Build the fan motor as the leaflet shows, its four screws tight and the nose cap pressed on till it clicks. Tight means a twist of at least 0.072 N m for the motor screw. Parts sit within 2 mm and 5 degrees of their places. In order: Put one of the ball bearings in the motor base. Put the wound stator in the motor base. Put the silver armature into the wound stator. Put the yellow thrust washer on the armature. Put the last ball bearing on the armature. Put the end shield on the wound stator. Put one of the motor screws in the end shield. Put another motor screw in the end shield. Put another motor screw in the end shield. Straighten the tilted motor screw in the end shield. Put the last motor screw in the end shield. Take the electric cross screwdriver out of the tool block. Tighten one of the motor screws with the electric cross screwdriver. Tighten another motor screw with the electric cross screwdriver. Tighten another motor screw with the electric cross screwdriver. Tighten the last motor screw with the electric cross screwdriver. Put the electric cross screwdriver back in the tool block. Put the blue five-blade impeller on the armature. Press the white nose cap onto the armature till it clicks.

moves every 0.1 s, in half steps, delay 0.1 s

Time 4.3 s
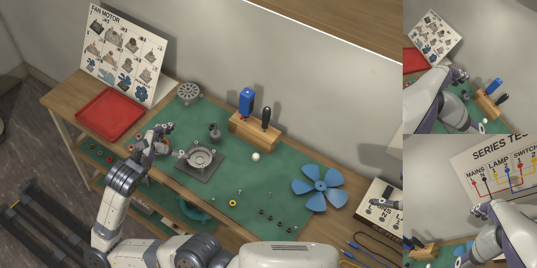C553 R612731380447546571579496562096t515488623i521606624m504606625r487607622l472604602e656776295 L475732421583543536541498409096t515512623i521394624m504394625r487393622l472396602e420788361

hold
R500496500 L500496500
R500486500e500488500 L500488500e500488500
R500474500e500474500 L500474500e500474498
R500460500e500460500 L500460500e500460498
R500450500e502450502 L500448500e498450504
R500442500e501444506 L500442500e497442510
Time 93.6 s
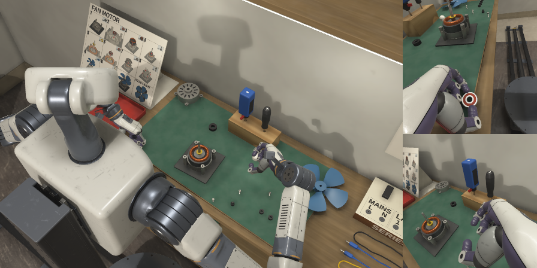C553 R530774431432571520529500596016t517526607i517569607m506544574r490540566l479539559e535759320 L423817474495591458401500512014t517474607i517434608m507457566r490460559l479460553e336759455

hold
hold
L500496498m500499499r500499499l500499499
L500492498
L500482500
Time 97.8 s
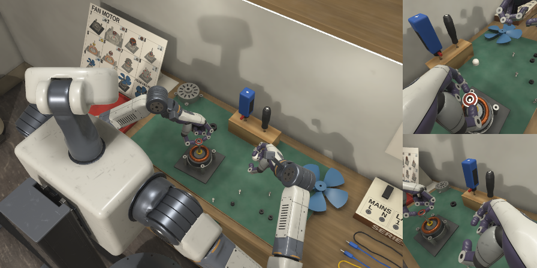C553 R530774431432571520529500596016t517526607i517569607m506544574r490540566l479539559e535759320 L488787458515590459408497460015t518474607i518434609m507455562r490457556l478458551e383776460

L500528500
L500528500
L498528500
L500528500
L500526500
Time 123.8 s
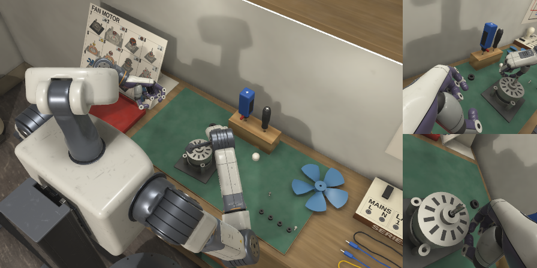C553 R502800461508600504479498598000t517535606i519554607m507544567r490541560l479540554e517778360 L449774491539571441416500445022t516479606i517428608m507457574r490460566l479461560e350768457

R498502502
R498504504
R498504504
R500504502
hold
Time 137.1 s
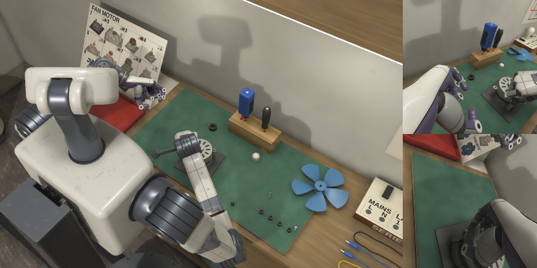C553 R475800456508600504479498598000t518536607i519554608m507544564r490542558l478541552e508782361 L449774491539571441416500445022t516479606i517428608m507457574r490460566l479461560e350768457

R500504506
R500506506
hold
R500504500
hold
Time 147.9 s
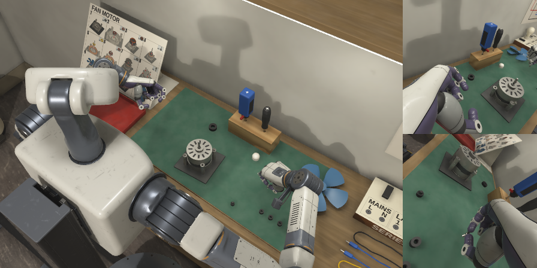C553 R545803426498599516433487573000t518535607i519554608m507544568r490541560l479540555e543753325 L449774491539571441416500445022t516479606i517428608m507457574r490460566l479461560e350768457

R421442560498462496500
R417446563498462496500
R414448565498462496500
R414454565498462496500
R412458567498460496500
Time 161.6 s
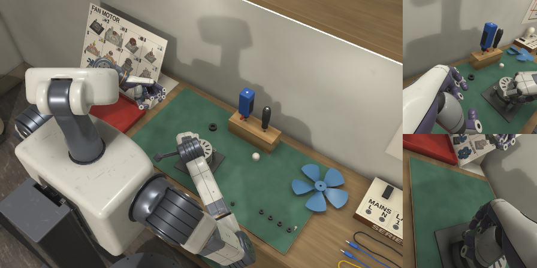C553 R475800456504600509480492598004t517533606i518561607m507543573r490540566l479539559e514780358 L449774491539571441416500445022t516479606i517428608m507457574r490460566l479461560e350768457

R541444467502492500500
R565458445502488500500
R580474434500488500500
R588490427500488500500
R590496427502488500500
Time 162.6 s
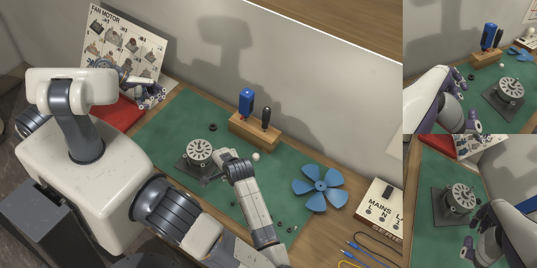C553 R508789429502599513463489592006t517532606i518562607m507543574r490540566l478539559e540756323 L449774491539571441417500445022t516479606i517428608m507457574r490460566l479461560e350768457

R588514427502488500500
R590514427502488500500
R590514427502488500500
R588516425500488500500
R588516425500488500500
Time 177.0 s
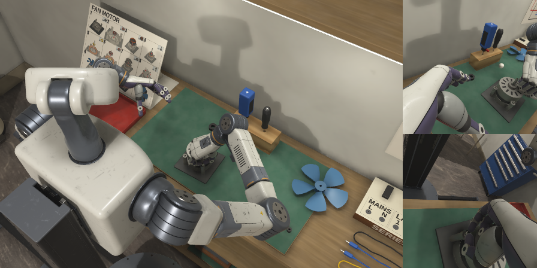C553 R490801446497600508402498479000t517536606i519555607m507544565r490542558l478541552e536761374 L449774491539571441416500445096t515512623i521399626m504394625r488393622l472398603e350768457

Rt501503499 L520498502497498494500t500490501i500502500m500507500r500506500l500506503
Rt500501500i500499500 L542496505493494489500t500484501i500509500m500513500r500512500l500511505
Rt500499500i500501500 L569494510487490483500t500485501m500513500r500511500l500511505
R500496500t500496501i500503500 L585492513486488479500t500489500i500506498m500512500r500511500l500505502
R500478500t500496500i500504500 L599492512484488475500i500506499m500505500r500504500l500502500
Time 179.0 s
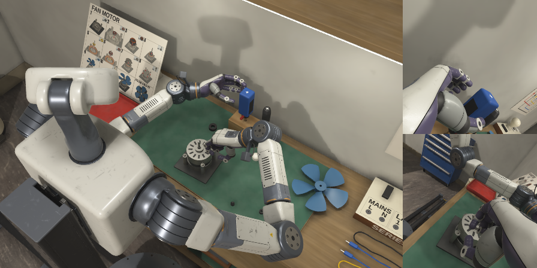C553 R502784441469595494416476549004t517533606i518561608m506543574r490540566l478539559e542759356 L522768499583505444444514418064t515492624i521414625m504413625r488413622l474417611e405777456

R531488489487536513500
R531488489487536513500
R531488489487536515500
R531488489487538515500e508486454
R531490489487538515500
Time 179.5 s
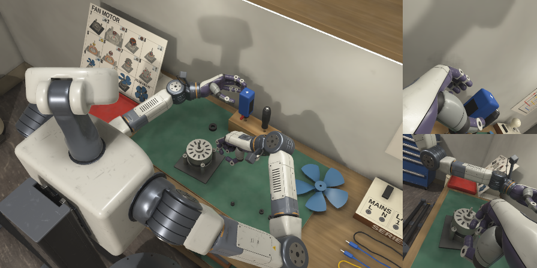C553 R509780439456590495439475575004t517533606i518561608m506543574r490540566l478539559e544757345 L522768499583505444444514418064t515492624i521414625m504413625r488413622l474417611e405777456

R531490489487538515500
R531492487485536515500
R531490487485536515500
R531490487487538515500
R531492487487538515500
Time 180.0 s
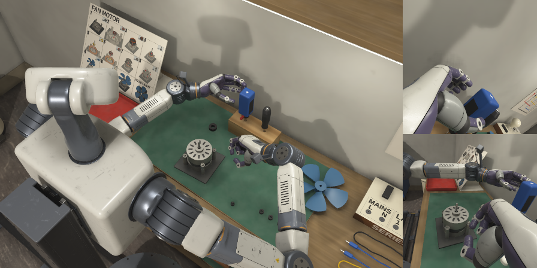C553 R516777436444583500469479593004t517533606i518561608m506543574r490540566l478539559e545754334 L522768499583506444444514418064t515492624i521414625m504413625r488413622l474417611e404777456

R531492487487538515500
R531492487487536515500
R531494487487536515500
R531496487485536513500
R529498486487536513500
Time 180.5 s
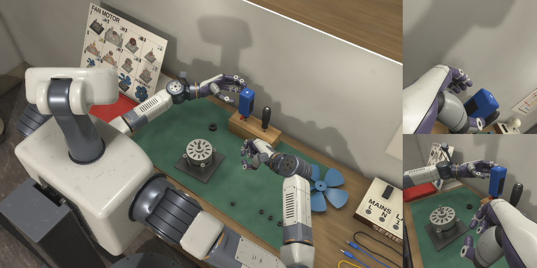C553 R524775433436576510502488599004t517533606i518561608m506543574r490540566l478539559e545749323 L522768499583506444444514418064t515492624i521414625m504413625r488413622l474417611e404777456

R525498486489532513500
R521498490491526511500
R517498493493518507500
R508500497496510504500
hold
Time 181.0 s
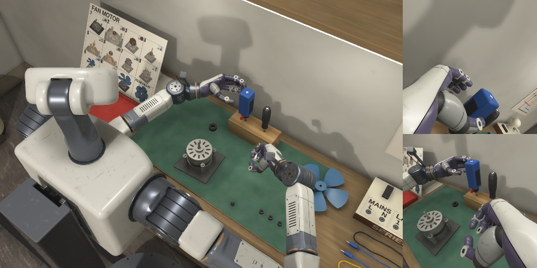C553 R529774431432571520527499596004t517533606i518561608m506543574r490540566l478539559e546743316 L522768499583506444444514418064t515492624i521414625m504413625r488413622l474417611e404777456

hold
hold
L513506489
L526514478
L541518469500502500500
L547518468
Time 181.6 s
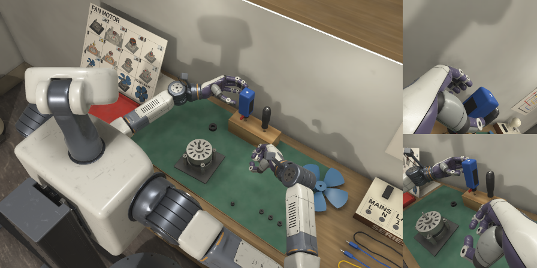C553 R530774430432571520528500596004t517533606i518561608m506543574r490540566l478539559e546742315 L524769498583505445444514418064t515492624i521414625m504413625r488413622l474417611e406777455

L549510466
L547504468
R500500500 L542500471
L536500477
L526502482
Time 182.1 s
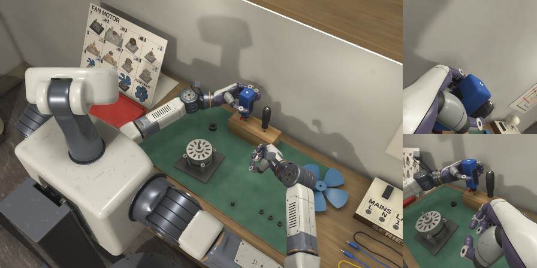C553 R530774430432571520528500596004t517533606i518561608m506543574r490540566l478539559e546742316 L535771490582505444444514419064t515492624i521414625m504413625r488413622l474417611e415776451

L517500487
L508500495
L504498498
hold
hold
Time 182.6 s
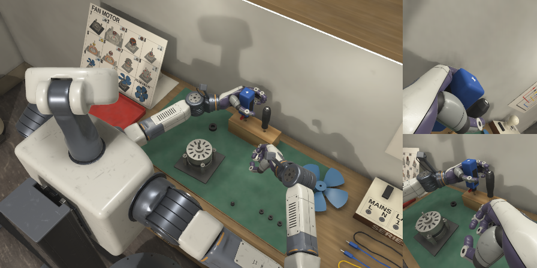C553 R530774430432571520528500596004t517533606i518561608m506543574r490540566l478539559e546742316 L540771487583506444444514419064t515492624i521414625m504413625r488413622l474417611e418776450

hold
Lt500495500i500505500m500505500r500505500l498497498
Ll498497498
Lt500495500i500505500m500505500r500505500l499497498
Lt500496500i500505500m500505500r500505500l499497498
Lt500496500i500505500m500505500r500505500l499496498
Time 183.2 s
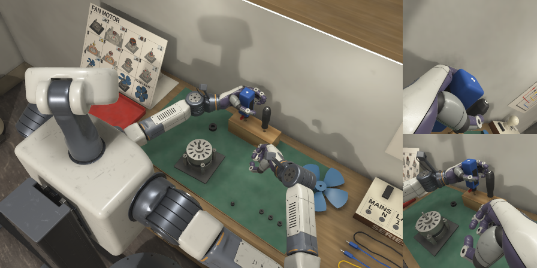C553 R530774430432571520528500596004t517533606i518561608m506543574r490540566l478539559e546742315 L540771487583506444444514419054t515487624i521419625m504418625r488418622l473418611e418776450

Lt500496500i500505500m500505500r500505500l499496498
Lt500496500i500505500m500505500r500505500l499492498
Lt500496500i500505500m500505500r500505500
Lt500496500i500505500m500505500r500505500
Lt500496500i500505500m500505500r500506500
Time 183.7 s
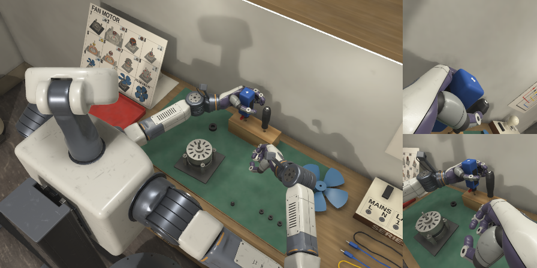C553 R530774430432571520528500596004t517533606i518561608m506543574r490540566l478539559e546742315 L540771487583506444444514419040t515482624i521427625m504427625r488426622l472411609e418776450

Lt500496500i500505500m500505500r500506500
Lt500496500i500505500m500505500r500506500
Lt500496500i500505500m500505500r500506500
Lt500496500i500501500m500505500r500506500
Lt499502500m500505500r500506500
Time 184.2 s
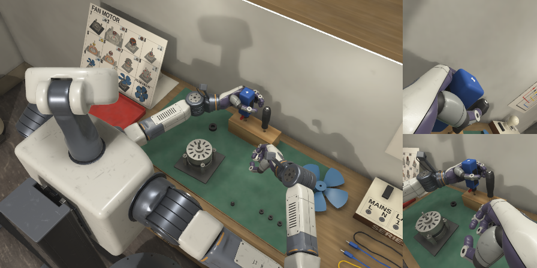C553 R530774430432571520528500596004t517533606i518561608m506543574r490540566l478539559e546742315 L540771487583506444444514419027t516476624i521435626m504434625r488436622l472410609e418776450

Lm500505500r500506500
Lm500505500r500506500
Lt500501500m500505500r500506500
Lm500505500r500506500
Lm500505500r500505499
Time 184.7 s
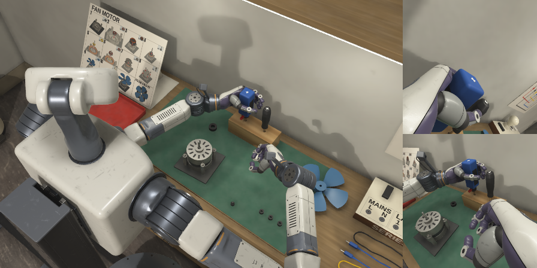C553 R530774430432571520528500596004t517533606i518561608m506543574r490540566l478539559e546742316 L540771487583506444444514419026t515478624i521434626m504442625r488445622l472410609e418776450

Lm500505500
Lm500505500
Lt501485497i500508498m500502498r500496500
Lt503471491i500515495m500505496l500501500
Lt504462485i499520493m501507495
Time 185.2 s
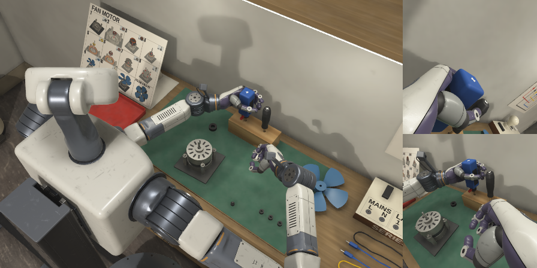C553 R530774430432571520528500596004t517533606i518561608m506543574r490540566l478539559e546742315 L540771487583506444444514419013t515471623i521438625m504449624r488447621l472410609e418776450

Lt503473488l500502501
L500500500t501478491i500512496m500505499r500502500l500503501
hold
Ll501501500
Lt501477490i499510496
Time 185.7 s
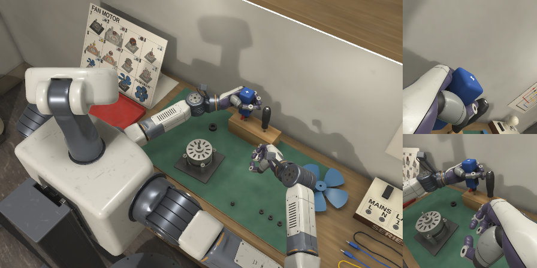C553 R530774430432571520528500596004t517533606i518561608m506543574r490540566l478539559e546742315 L540771487583505444444513418000t517462621i521446622m504456621r488447621l472414610e418776450

hold
hold
Lt498490501i499514493m501505495r502513493l497504501
Lt499488500m501513490r502514492l498515502
Lm501513489r501514492l498515502
Li501510495m500512489r501513491l499515501
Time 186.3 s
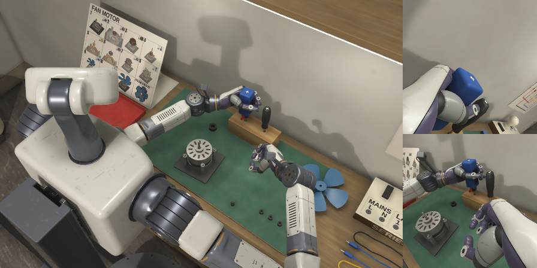C553 R530774430432571520528500596004t517533606i518561608m506543574r490540566l478539559e546742315 L540771487583505444444514418000t515469625i520448620m505461617r490455617l470423611e418776450

Lt501480495m498512489l502514499
Li500509496m498511488l503514498
Lt500479495m498511489r501509494l505513497
Ll505513496
Lt500478494l505512496
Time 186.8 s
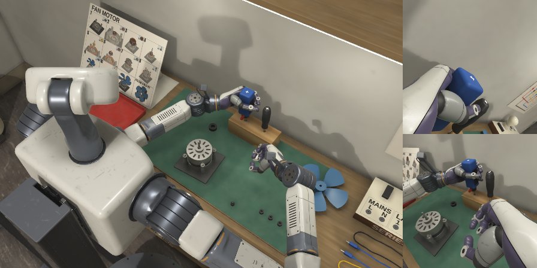C553 R530774430432571520528500596004t517533606i518561608m506543574r490540566l478539559e546742315 L540771487583505444444515419000t516469625i521449619m505464612r489458614l472442610e418776449

Lt501477494l505512495
hold
hold
L498480500i499510495
L498458500i499511494e479494530
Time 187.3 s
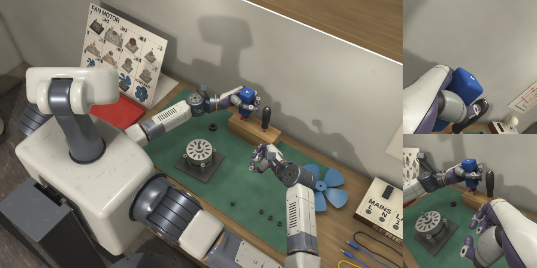C553 R530775430432571520528500596004t517533606i518561608m506543574r490540566l478539559e546742315 L540771487582505444444515419000t516469625i521450619m505464612r489459614l473445608e419776449

L498432500e472486550
L496420498l505508497e464476569
L491418491500504504500e462472571
L482424478500508502500e458472569
L464446455500520502500e452484546
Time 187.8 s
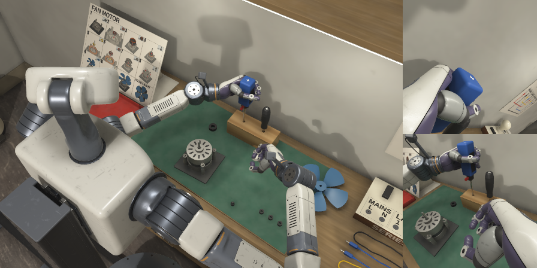C553 R530774431432571520528500596004t517533606i518561608m506543574r490540566l478539559e546742315 L539755486582505442442515420000t516469625i518451617m505465611r490460613l472446608e413773459

L445466433500530502500e446498526
L432482420500536502500e445508508
L429488416500538500500e446512500
L427494416502538500500
L427498418502538498500
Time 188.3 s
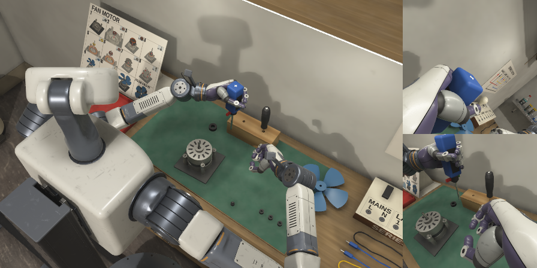C553 R530774430432571520528500596004t517533606i518561608m506543574r490540566l478539559e546742315 L524748468565505424424514436000t517469625i518451617m505465611r490460613l472447608e400772465

L428504424502536498500
L433506432502534498500
L446506449502526500500
L461504467500520500500
L477502484500512500500
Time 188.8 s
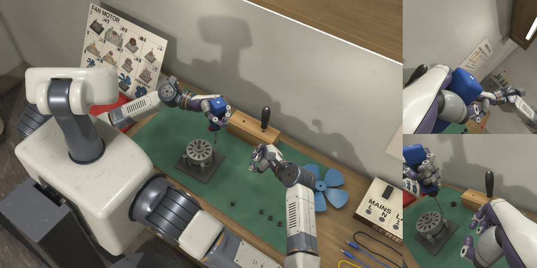C553 R530774430432571520528500596004t517533606i518561608m506543574r490540566l478539559e546743315 L508749452544506410411515457000t517469625i518451617m505465611r490460613l472447608e390775463

L490500495
hold
hold
hold
L498508502504500496500
L496518502505500492500
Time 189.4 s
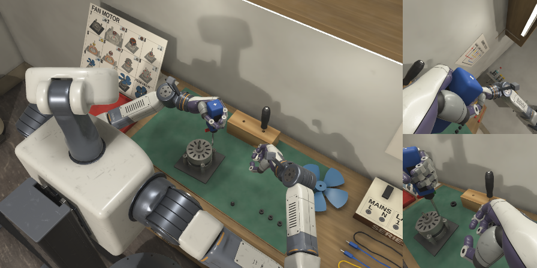C553 R530774430432571520528500596004t517533606i518561608m506543574r490540566l478539559e546743315 L506750450540505409409515461000t517469625i518451617m505465611r490460613l472447608e389775462

L498524502
L498520500
L500512500502500500500
L500506500
hold
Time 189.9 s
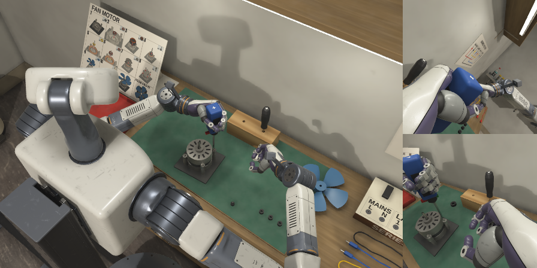C553 R530774430432571520528500596004t517533606i518561608m506543574r490540566l478539559e546743315 L506754451541506409410519461000t517469625i518451617m505465611r490460613l472447608e389777459

hold
hold
L498502500
L498504500
L498508500
L500508500
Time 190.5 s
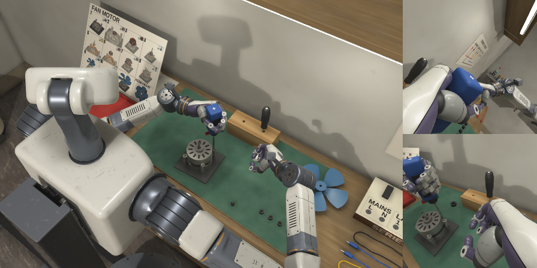C553 R530774430432571520528500596004t517533606i518561608m506543574r490540566l478539559e546743315 L506755451540506409410519461000t517469625i518451617m505465611r490460613l472447608e389777459

L500510498
L500510500
L500512500
L500514500
hold
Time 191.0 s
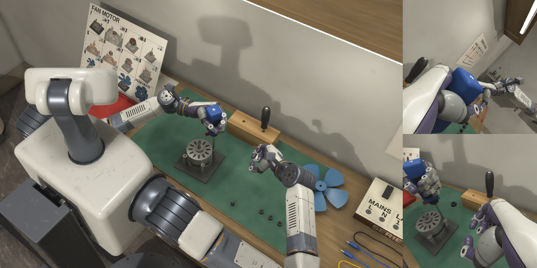C553 R530774430432571520528499596004t517533606i518561608m506543574r490540566l478539559e546742316 L505756451541506409410520461000t518469625i518451617m505465611r490460613l473447608e389778458

hold
L500514502
hold
L500514502
hold
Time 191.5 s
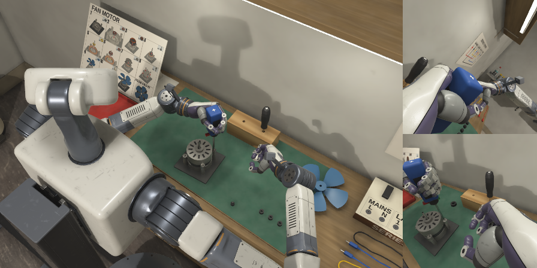C553 R530774430432571520528499596004t517533606i518561608m506543574r490540566l478539559e546743315 L505756450540507409410520462000t518469625i518451617m505465611r490460613l473447608e389778458

hold
hold
hold
L500514502
hold
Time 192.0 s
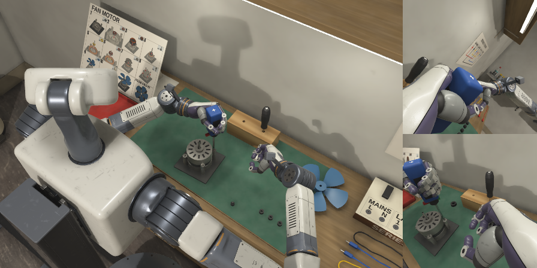C553 R530774430432571520528499596004t517533606i518561608m506543574r490540566l478539559e546743315 L505757451541507409410520462000t518469625i518451617m505465611r490460613l473447608e389778458

hold
hold
L500514502
hold
hold
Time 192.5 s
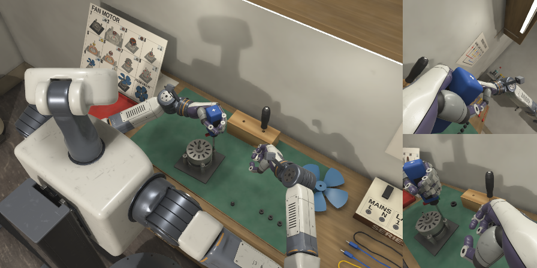C553 R530774430432571520528499596004t517533606i518561608m506543574r490540566l478539559e546743316 L505757451541507409410520461000t518469625i518451617m505465611r490460613l473447608e389778458

hold
hold
L500514502
hold
hold
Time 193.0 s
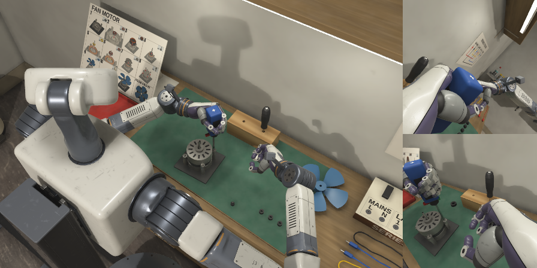C553 R530774430432571520528499596004t517533606i518561608m506543574r490540566l478539559e546743315 L505757451541507409410520461000t518469625i518451617m505465611r490460613l473447608e389778458

hold
hold
hold
L500514500
hold
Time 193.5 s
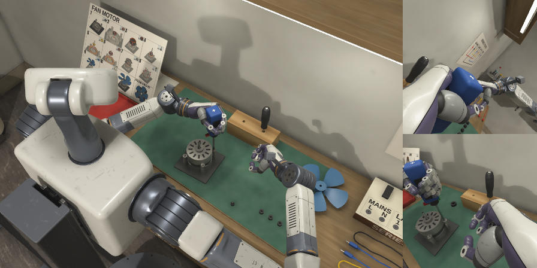C553 R530774430432571520528499596004t517533606i518561608m506543574r490540566l478539559e546743315 L505757451541507409410520461000t518469625i518451617m505465611r490460613l473447608e389778458

hold
hold
L502514502
hold
L500512502
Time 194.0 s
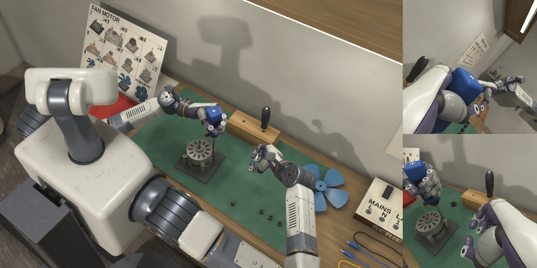C553 R530774430432571520528499596004t517533606i518561608m506543574r490540566l478539559e546743315 L506758451541507409410520461000t518469625i518451617m505465611r490460613l473447608e389778458

hold
hold
hold
hold
hold
